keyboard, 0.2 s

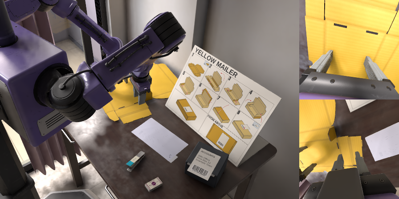R -44 871 978, -5 99 14, 44 15 -89, 36. L -162 942 1166, 0 100 0, 90 0 44, 91. Base. Camera 957, 0 67 74, 100 0 0

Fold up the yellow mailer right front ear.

R> a4 f30 s20 k1
